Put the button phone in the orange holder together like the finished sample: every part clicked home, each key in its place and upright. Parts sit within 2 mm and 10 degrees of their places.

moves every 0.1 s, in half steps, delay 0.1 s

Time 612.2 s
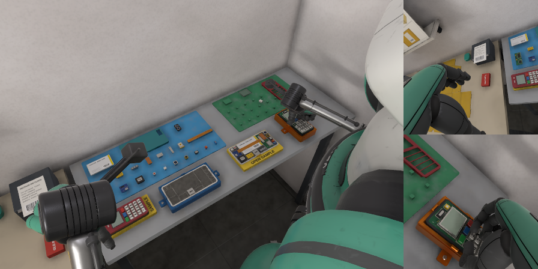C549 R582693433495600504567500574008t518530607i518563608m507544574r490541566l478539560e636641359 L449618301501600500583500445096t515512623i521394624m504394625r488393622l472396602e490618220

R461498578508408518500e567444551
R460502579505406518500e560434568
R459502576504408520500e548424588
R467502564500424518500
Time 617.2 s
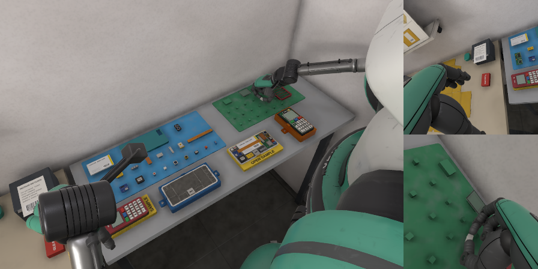C549 R560700469519597517430501571003t518534606i518558608m507544567r490541560l478540554e632617402 L449618301501600500583500445096t515512623i521394624m504394625r488393622l472396602e490618220

R496502502547502453500i501496498m500500499r500501499l501501499
R497506500540502461500t500504498m500500498r500501498
R497508500532502470500i501495498m500500497l500501498
R498508499520500480500i500496498r500501498
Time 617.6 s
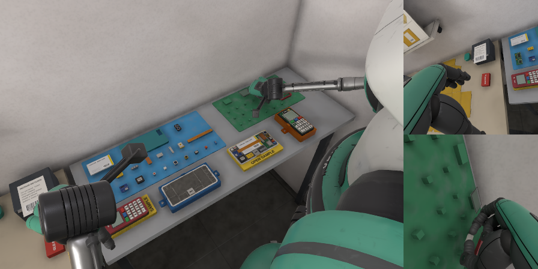C549 R561700470544580542431501572003t518533606i519558608m507544566r490542559l479541553e626625399 L449618301501600500583500445096t515512623i521394624m504394625r488393622l472396602e490618220

R500510500t500503498m500501498
R502512501t500502499i500498499m500500501r501500500
R501510498m500500502r500499502l501499501
Rm500499503l501499502
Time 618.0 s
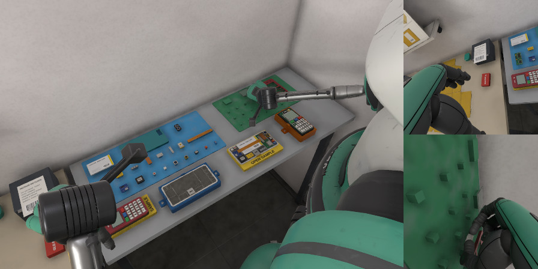C549 R561702470551571548431501572003t518533606i518558608m507545564r490543557l478541552e622628397 L449618301501600500583500445096t515512623i521394624m504394625r488393622l472396602e490618220

R498502499
R498502499t500501500i500499500m499500500l500501500
Rt500499500i500501500m500501498r500501499l500500499
Rl500500499
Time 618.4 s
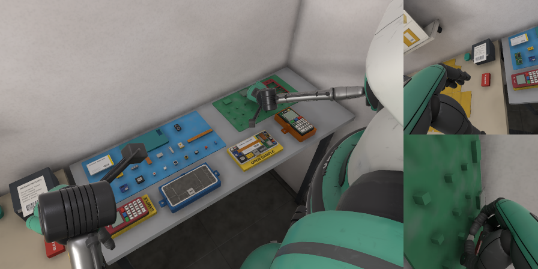C549 R561703470551572548431501572003t518533606i518558608m507544567r490542559l479541554e622629397 L449618301501600500583500445096t515512623i521394624m504394625r488393622l472396602e490618220

Rt500498500i500502500l500500499
Rt500497500i499504500m500499504r500499503l500500502
Rt500498500m500500506r500498504l500500503
Rm500500506r500499503l500499503
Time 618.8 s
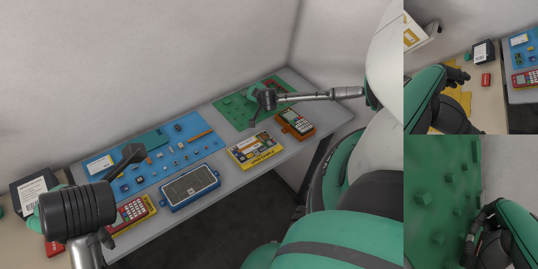C549 R561703470551572548431501572006t518532606i518560608m507544565r490542559l478541553e622629397 L449618301501600500583500445096t515512623i521394624m504394625r488393622l472396602e490618220

Rm500500505r500500502l500500503
Rm499499504r500500502
Rm499500502
Rm500500501r500500502l501500501
Rm500500501r500500502
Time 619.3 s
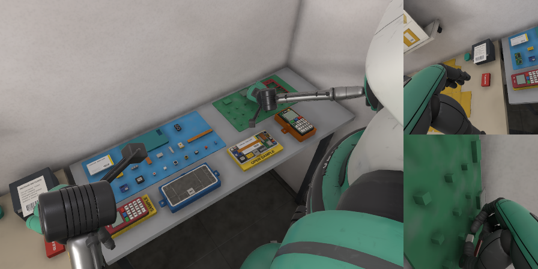C549 R561703470551572548431501572008t518531606i518563608m506543574r490541564l478540558e622629397 L449618301501600500583500445096t515512623i521394624m504394625r488393622l472396602e490618220

hold
R500492500t500498500i500502499l500499501
R500482500t500499500i500499500r500499501l500499502
R500478500497512503500t500501499i500498499
R500482500491528511500t500505499i501495499m500500498r500500499l501500499
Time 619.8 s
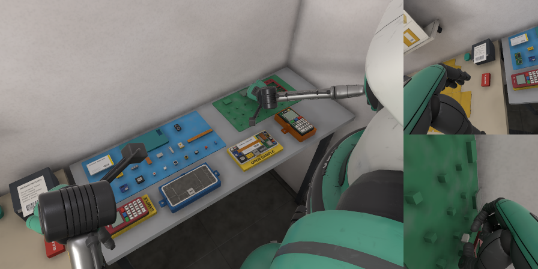C549 R561700470552572546433500574008t518530606i518563608m506543574r490540566l478539560e623628397 L449618301501600500583500445096t515512623i521394624m504394625r488393622l472396602e490618220

R500486500487544518500t500502500i500499500m500501500r499500500l501500500e473510500
R502488504486558525500t500502500i500498499m500500499r500500499l500500499
R503492503486568531500t500500501i500500501m500500501r500500501l500500501
R504494501489574533500t500499500i500498500
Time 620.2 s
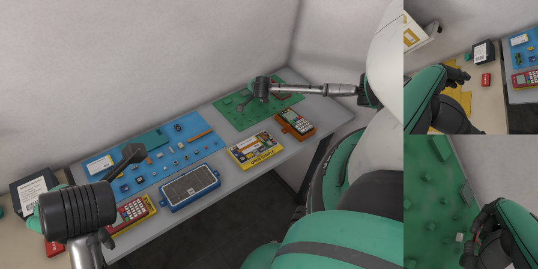C549 R561698469550585517468500595004t518533606i518561607m506543573r490540565l479539559e616631396 L449618301501600500583500445096t515512623i521394624m504394625r488393622l472396602e490618220

R506494500495576536500t500502499i501496499m500500498r500500498l500500499
R507494498500576537500t500501500i499500500m500500501r500500501l500499500
R508496497505574537500i500501500
R507498495509574535500r500500501l501500501
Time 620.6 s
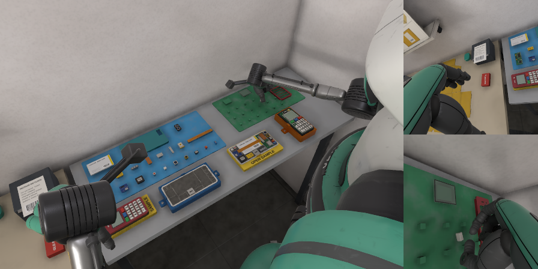C549 R561697468530595495518500598002t518534606i518559607m506543573r490540565l478539559e609635394 L449618301501600500583500445096t515512623i521394624m504394625r488393622l472396602e490618220

R507500495513570530500e481514486
R507500495514562526500
R507502495513548519500
R504504495511536512500
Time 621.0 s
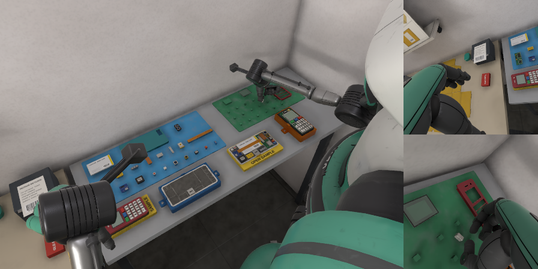C549 R562698466504600496565500576003t518534606i518561608m506543574r490540566l479539560e605639389 L449618301501600500583500445096t515512623i521394624m504394625r488393622l472396602e490618221

R501502496508522507500
hold
R500500500
hold
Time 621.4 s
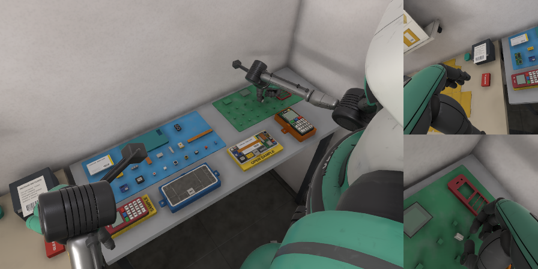C549 R562698466500600500572500569003t518534606i518561608m506543574r490540566l479539560e604640388 L449618301501600500583500445096t515512623i521394624m504394625r488393622l472396602e490618220

hold
R496506505
R491516511500496500500
R491520511
R498518506
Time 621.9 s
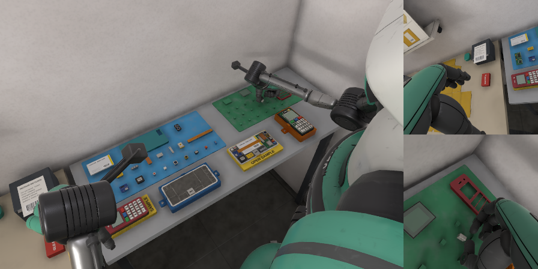C549 R561701467501600499571500570003t518534606i518561608m506543574r490540566l479539560e601639389 L449618301501600500583500445096t515512623i521394624m504394625r488393622l472396602e490618220

R497512500
R495504496
R495498493
R494496492
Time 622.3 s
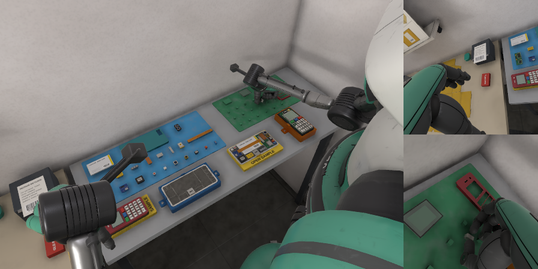C549 R560703468501600500571500570003t518534606i518561608m506543574r490540566l479539560e600639389 L449618301501600500583500445096t515512623i521394624m504394625r488393622l472396602e490618220

R492498493
R492498493
R494498495
hold
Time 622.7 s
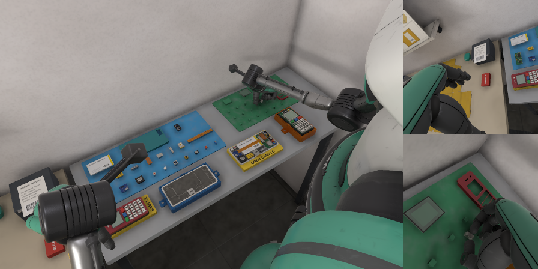C549 R559702466501600500571500570003t518534606i518561608m506543574r490540566l479539560e600640388 L449618301501600500583500445096t515512623i521394624m504394625r488393622l472396602e490618220

hold
hold
R500490500t500498500i499502500
R500482500502496501500
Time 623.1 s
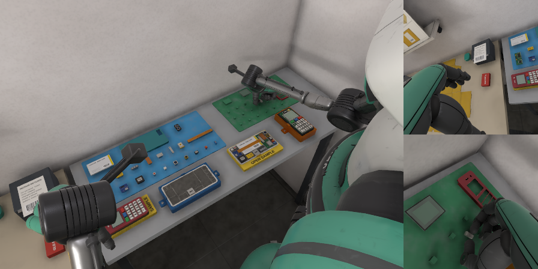C549 R558702466501600500571500570003t518534606i518561607m506543574r490540566l479539560e600640388 L449618301501600500583500445096t515512623i521394624m504394625r488393622l472396602e490618220

R504482501503478503500t500498500
R506488502505458504500
R506494505505438507500
R508496507505422510500e602478499
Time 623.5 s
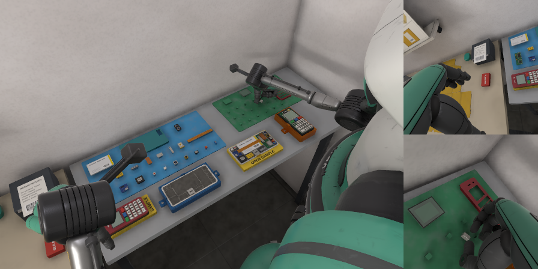C549 R559699466498600502554499584006t518532606i518562608m506543574r490540566l479539560e612639387 L449618301501600500583500445096t515512623i521394624m504394625r488393622l472396602e490618220

R509496508505414512500e611460507
R508498507501410514500
R508500507498410514500
R506500508498414514500
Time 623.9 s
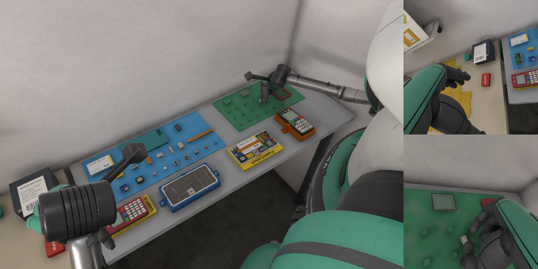C549 R560699468489599499493500600006t518532606i518562608m506543575r490540566l479539560e632629390 L449618301501600500583500445096t515512623i521394624m504394625r488393622l472396602e490618220

R506500508498428511500
R506500508496442510500e511442545
R508500509496448507500e495466533
R505500510498456506500e486486522
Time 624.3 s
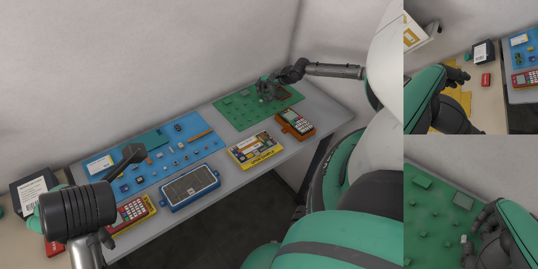C549 R561699469485598491449500586006t518532606i518562608m506543575r490540566l479539560e636618398 L449618301501600500583500445096t515512623i521394624m504394625r488393622l472396602e490618220

R503502508498468506500
R500500506499482504500
hold
hold
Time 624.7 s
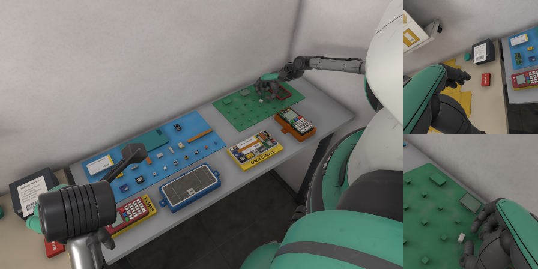C549 R561699470484598486430499571006t518532606i518562608m506543575r490540566l479539560e633618400 L449618301501600500583500445096t515512623i521394624m504394625r488393622l472396602e490618220

R500498497498504499500
R501496496500522497500t500501500i500499500
R501494493502540494500t500504499i500497499m500500498r500500498l500500498e523494489
R499492492504550493500t500501500i500499500m500501500r500501500l499500500
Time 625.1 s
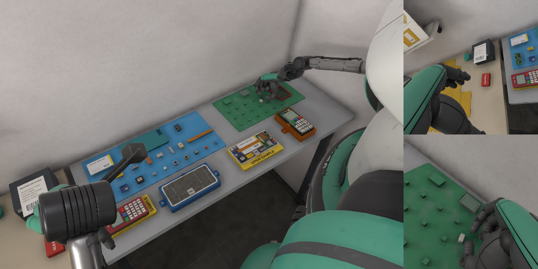C549 R562699470485598486435500576006t518532606i518562608m506543575r490540566l479539560e635616401 L449618301501600500583500445096t515512623i521394624m504394625r488393622l472396602e490618220

R500494494504556493500t500503499i500498499m500500499r500500499l500500499
R498494496504562493500t500498501i500501501m500500501r500500501l500500501
R498496496504576490500t500501500i500498500m500500499
R498496496503588487500t501503499i501496499m500500497r500500497l500501498
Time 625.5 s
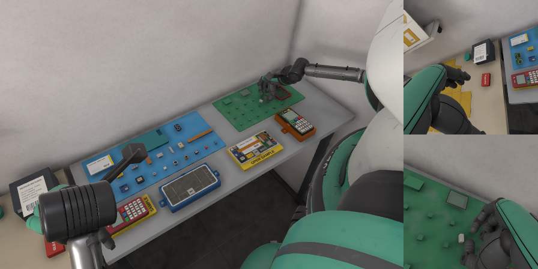C549 R561698468486599494469501595003t518534606i518561607m506543574r490540565l479539559e636623394 L449618301501600500583500445096t515512623i521394624m504394625r488393622l472396602e490618220

R500498494500594484500t500499500i500499500m500500501r500500501l500500501
R498498493498592485500t500499501r500500501
R497500492495582488500i499502501m500500502l500500501
R497504492495568490500
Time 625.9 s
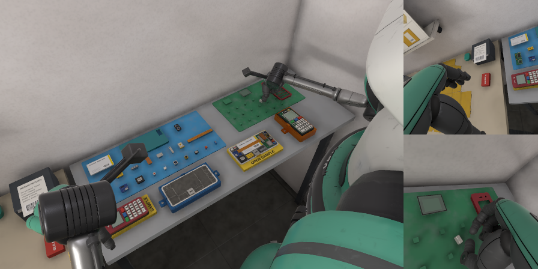C549 R562697467495600502541500591003t518534606i518560608m506543574r490540566l478539560e615639387 L449618301500600500583500445096t515512623i521394624m504394625r488393622l472396602e490618220

R497504495495552490500l501500500
R497504495495536493500
R498502496497518497500
hold
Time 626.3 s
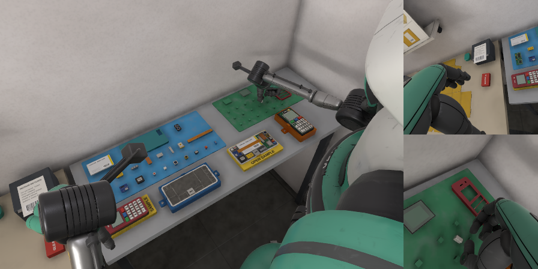C549 R562698466501600500570500572003t518534607i518560608m506543574r490540566l479539560e604640388 L449618301501600500583500445096t515512623i521394624m504394625r488393622l472396602e490618220

hold
R492512506500504500500
R485522511500506500500
R489522506500504500500
